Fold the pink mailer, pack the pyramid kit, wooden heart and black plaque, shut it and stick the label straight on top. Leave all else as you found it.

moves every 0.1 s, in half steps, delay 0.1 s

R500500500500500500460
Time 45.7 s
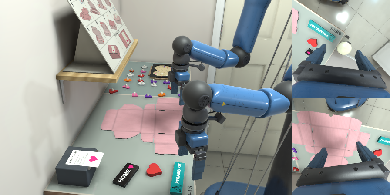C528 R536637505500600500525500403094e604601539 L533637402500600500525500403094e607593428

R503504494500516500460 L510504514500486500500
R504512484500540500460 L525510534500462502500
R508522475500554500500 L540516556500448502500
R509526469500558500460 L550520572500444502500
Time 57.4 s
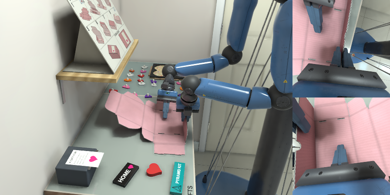C528 R524674525489578438401491506000e607609571 L546665510502592539600501494018e618608458

hold
L492498499500500500506
L479490497508500499500
L464484494514502498500
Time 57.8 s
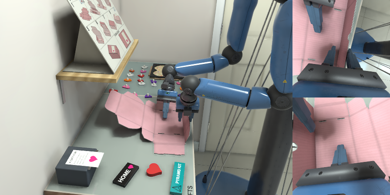C528 R524674525489578438401491506000e607609571 L545665510502592540600500494037e618608458

L459488497510502500500
L460496501
L462502502501500504500
L462508502501500508500
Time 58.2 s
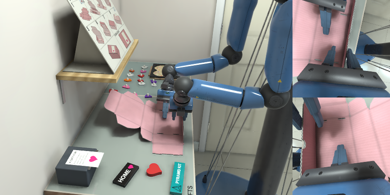C528 R523674526489578438401491506000e607609571 L537663509503589545600500493037e613609461

L462516502500500510500
L466522502500498512500
L472526501500498512500
L480528501500500510500
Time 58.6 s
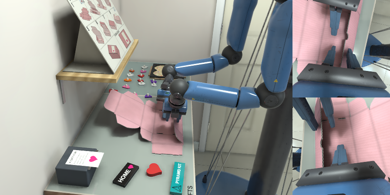C528 R523674526489578438401490506000e606609571 L531666510496589546599508493037e609609462

L486530500499500508500
R505514503 L486532500
R503496516
R501472532501502494500
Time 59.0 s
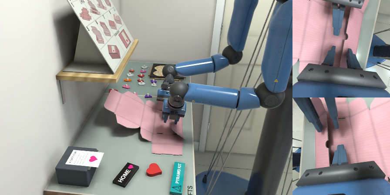C528 R524674526488578438401490506000e606609571 L529668510494588547599511493037e609609462

R488444549494508489500
R484432560487514480540 L500524500
R476438573484516476540
R469450584484516474540
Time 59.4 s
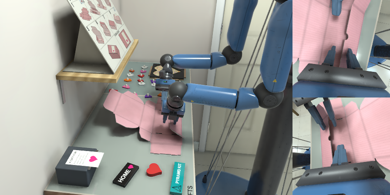C528 R522662537492575434401501514000e606609571 L528668510493588546599511493036e608609462

R460460590483518472540
R450470589485516470540
R432484576485516470540
R416496557485516472500
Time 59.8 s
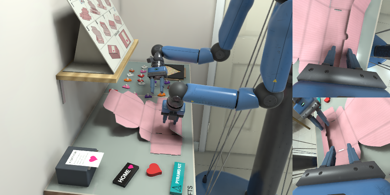C528 R513654557497567426406523525045e593608576 L528668510493588546599511493037e608609462

R415506535487512474500
R420512519488512476500
R431512514490512475500
R447510511492512475500
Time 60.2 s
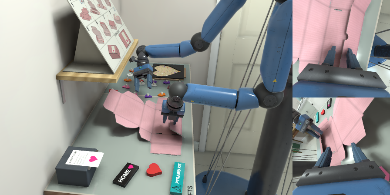C528 R496655564502558419415544530063e569598586 L528668510493588546599511493037e608609462

R459508507494512479500
R478508504
R492506501499502496500
hold
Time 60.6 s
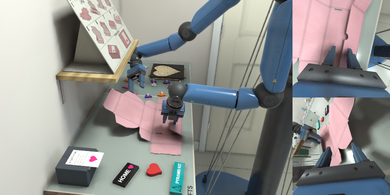C528 R489656565504555416423555533063e553586591 L528669510493588546599511493037e608609462

R498502500
hold
hold
hold
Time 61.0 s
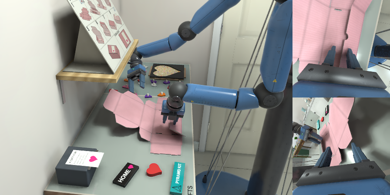C528 R489656565504555416423555533063e552586591 L528669510493588546599512493037e608609462

hold
hold
hold
R498516486500506500500
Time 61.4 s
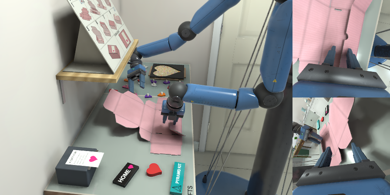C528 R489656565504555416423555533063e553586591 L528669510493588546599512493036e608609462

R497532472498510500500
R503538455496510501500
R507530446492504503492
R528506447485492509500
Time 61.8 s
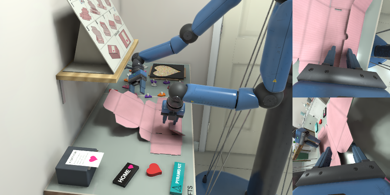C528 R490662558498553415425556536063e554588589 L528669510493588546599512493036e608609462

R545482456478482514477
R559480468479480520500
R566486481484480527466
R564502485495482531500
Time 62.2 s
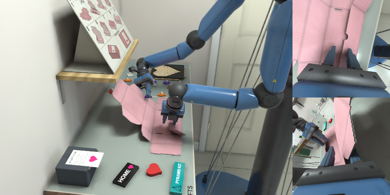C528 R500659549503541409415549519036e563595584 L527669510493588546599512493036e608609462

R558516484503484532485
R544526485507488529500
R526530487509494529500
R508528488509498527500
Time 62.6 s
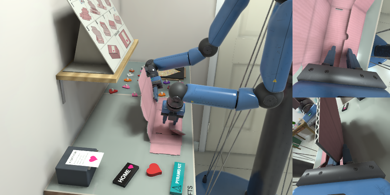C528 R511662546502544410404526510014e578603580 L528669510493588546599512493036e608609462

R500530488505500519500
R492520491500500510500
R495514497500500502486
hold
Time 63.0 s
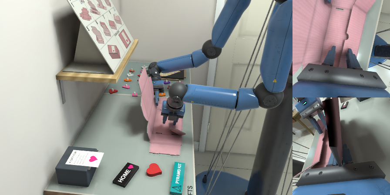C528 R511666545497546411402514511014e583605578 L528669510493588546599512493037e608609462

hold
hold
hold
hold
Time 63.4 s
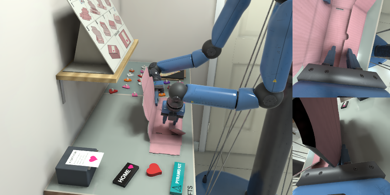C528 R512667545497547412402514511007e583605578 L528669510493588546599512493036e608609462

hold
R494504501500500502500 L496508501500504500500
L494500501500508498500
L500488500499506494500
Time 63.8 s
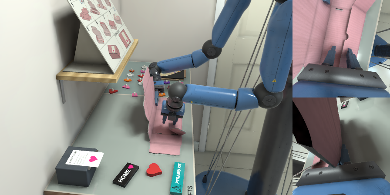C528 R512667545497547412402514511006e583605578 L527669510494588546599512491037e608609463

L514476498498502490500
L526470498498500488500
L534472496498500486500
L536474496498500490500
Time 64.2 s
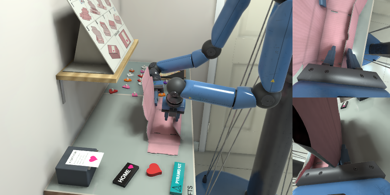C528 R511667545497547412402514511006e583605578 L531664509502589545599504489037e607609463

L533474492
L529472469498500498500
L527468441494500499530
R500506498503500506500 L537476419492500499500
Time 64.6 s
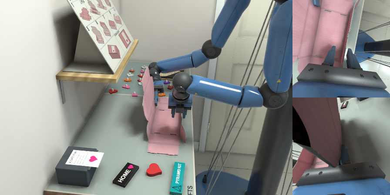C528 R511667545497547412402514511006e583605578 L538657504504590544599500489036e612609462

R502506498506500509500 L551488404492500499500
R502506498506500511500 L563502402492500501500
R502506498508500511500 L566512410492502501500
R502506500507500507500 L561524431490502500500
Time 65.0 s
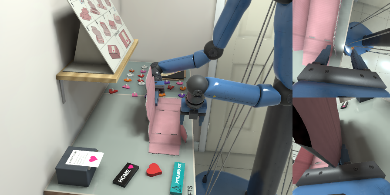C528 R512666544494547412401508511006e585606578 L550655484504592539599501490066e625607464

L551532455490500500500
L531524479
hold
hold
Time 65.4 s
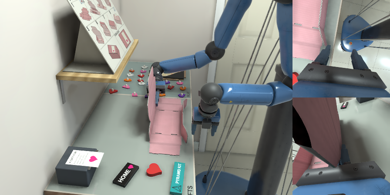C528 R512666544493548412401506511006e587606577 L559660476504594534599500489066e635604469

hold
R498506500
L500502500
L498518502
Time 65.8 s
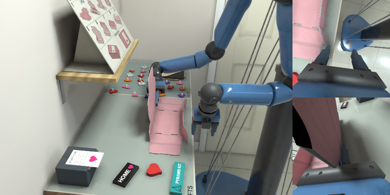C528 R512666544493548413401506511006e587606577 L559660476504594534599500489066e635604468

L497538507
L501548516
L502550522
L482538511500502500500
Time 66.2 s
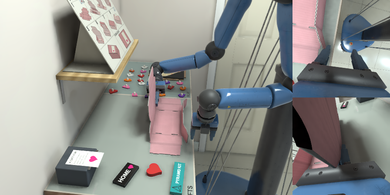C528 R512667544493548413401506511006e587606577 L559669478504594534599500489066e635604467

L455524495500504502500
L437514496
L433514509
L441512522
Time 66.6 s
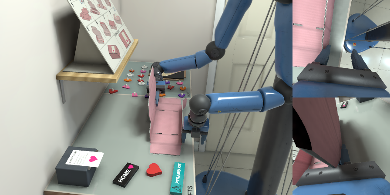C528 R512667544493548413401505511006e587606577 L548672479502594535599502487066e627606466

L451506535
L463496547
L477490555
L492486558
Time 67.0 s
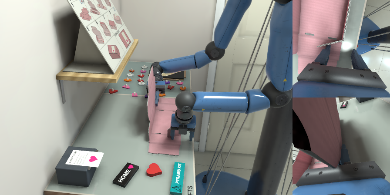C528 R512667544493549413401506511006e587606577 L539673487504594534599500487066e616609463

L503488556500500500474
L515494550
L519498541502500500460
L514500522502500500460
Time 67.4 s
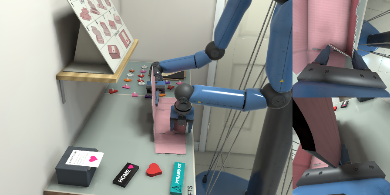C528 R512667544493549413401506511006e587606577 L540671499504594533599500487066e615609461

L503500508500500500460
L500500500500500500460
L498500500502500500490
L498500500502500500472
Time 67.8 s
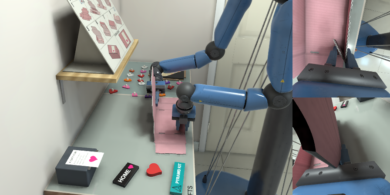C528 R512667544493549413401505511006e587606577 L542672501504594534599500488020e616609460

hold
hold
hold
hold
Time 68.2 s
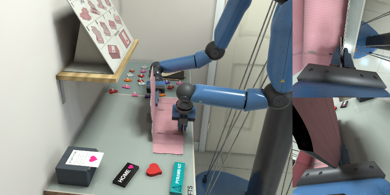C528 R512667545493549413401505511006e587606577 L542671501504594534599500488011e616609460

L497500505500502500514
hold
hold
hold
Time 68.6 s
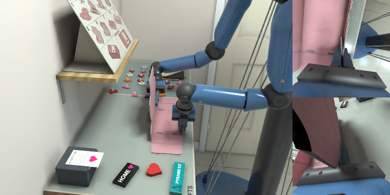C528 R512667545493549413401505511006e587606577 L541671501504594534599499489016e616609461

hold
hold
L499500496
L497500482
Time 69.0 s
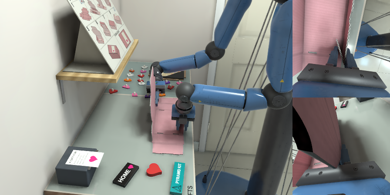C528 R512667544493549413401505511006e587606577 L541671501504594534599500488024e615609461

L494500464
L492502442
L486502427
L466490420504500499500
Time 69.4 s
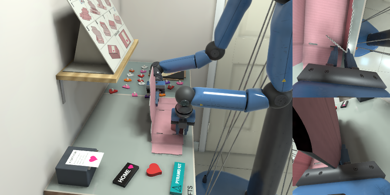C528 R512667544493549413401506511006e587606577 L540672491504594535599500488024e616609462

L442476422510500498540
L418472437512500498540
L399474454512500498540
L389480476510500498540
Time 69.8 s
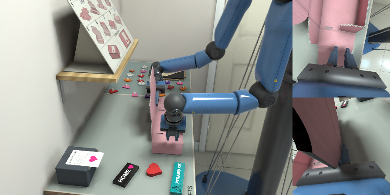C528 R512667544493549413401506511006e587606577 L526667476505591542599500488024e604609464

L384486497510500498540
L385492517512500500526
L395498530512500500500
L413506535512500500500
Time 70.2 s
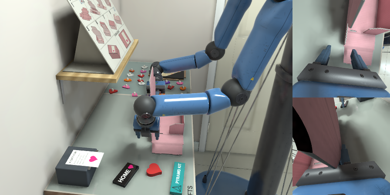C528 R512667544493549413401506511006e587606577 L501665477506586550599500487064e578606460

L435510533512500500500
L465506522
hold
R498506502502500502500
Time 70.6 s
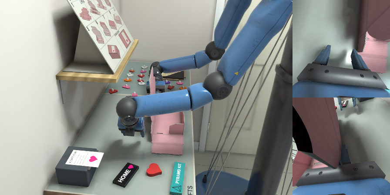C528 R512667544493549413401506511006e587606577 L489666482507583556599500487066e562599459

hold
hold
hold
hold
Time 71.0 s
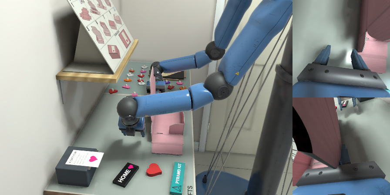C528 R512667544493549413401505511006e587606577 L489666482507583555599500487066e563599459

hold
hold
L498502502
hold
hold
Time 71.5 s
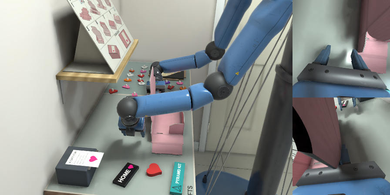C528 R512667544493549413401505511006e587606577 L489666482507583555599500487066e562599459

hold
L516512511506496499500
L534522521512494498500
L549520514
L558510505506498499500
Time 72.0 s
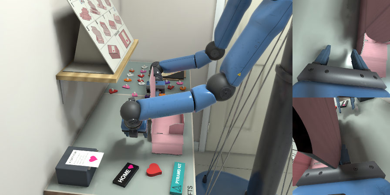C528 R512667544493549413401505511006e587606577 L493669485506580559599500490066e566601459

L559504510522498496500
L553500524538500496500
L543494537544500495500
L535490549546500494500
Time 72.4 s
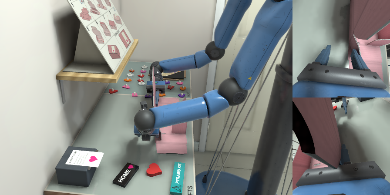C528 R512667544494550414401505510006e587606577 L505670488507570571600500491065e576605459

L519488556540500497500
L505490556532500497475
L497494553524500496500
L491500546518500497460
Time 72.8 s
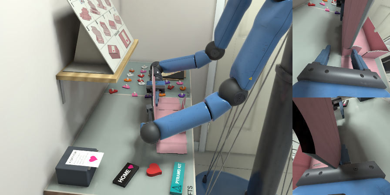C528 R512667544494550414401505510006e587606577 L510668499508546589600500491066e575605459

L492500526510500500460
L495500509502500500460
L498500500500500500464
hold
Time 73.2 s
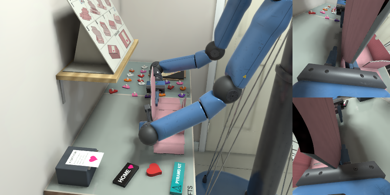C528 R512667544493550413401505511006e587606577 L509668505509538592600500490021e571603460

hold
L494500499500496502516
R502506500
hold
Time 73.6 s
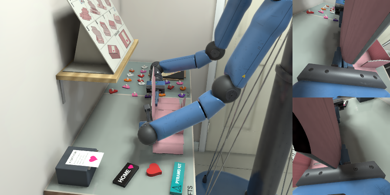C528 R512667544493550414401504511006e587606577 L509667505512538592599499488007e570603459

hold
hold
hold
L500500498498498500500
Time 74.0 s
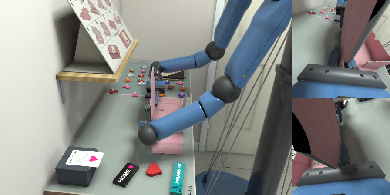C528 R512667544493550413401505511006e587606577 L509667505509538592599500490024e570603459

L499500482494500501500
L498500464486500502500
L494502442472500503500
L494504430462500504476
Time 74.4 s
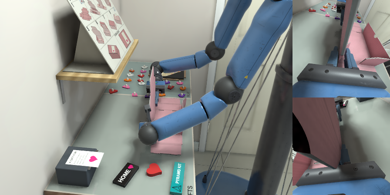C528 R512667544493550413401505511006e587606577 L509667501509543590600500490024e573604459

L499498435473504511500
L508494448491508518500
L510492454500518535500
L510492454500526551500
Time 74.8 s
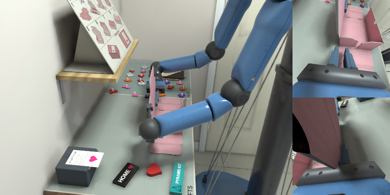C528 R512667544493550413401505511006e587606577 L509667487506559580599507487012e578605457

L512494453499530557500
L512494451498532559500
L512494451495532558500
L510494450495532558500
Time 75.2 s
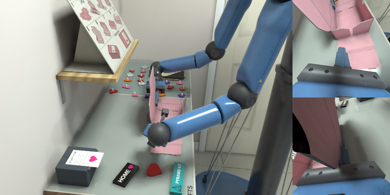C528 R512667544493550413401505511006e587606577 L511666477499561580583545467000e584607456

L510498452495532558500
L508500452493532558500
L508500452491532558500
L509500454489532557500
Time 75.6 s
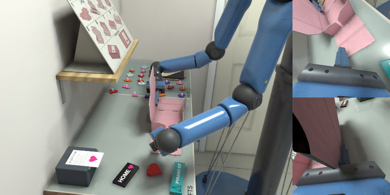C528 R512667544493550413401505511006e587606577 L514665466490561578546573449000e588608455

L508502460487532557500
L505502469489530553500
L503500483493518532500
L499500496496506511500
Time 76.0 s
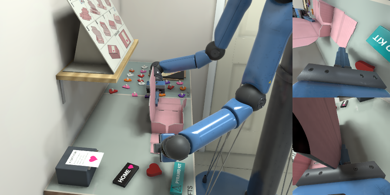C528 R512667544493550413401505511006e587606577 L515665457482562577500578437000e590608454

hold
L500500500500500500500
L500500500
R500504502500500500500
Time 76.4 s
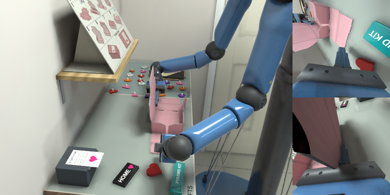C528 R512667544493550413401505511006e587606577 L515665456481562576494576436000e590608454

R499494504491500497500 L496504503
R497480509483500495500 L497510505
R495470509479500495500 L497514507500502500500
R497472509479500497500 L497514509
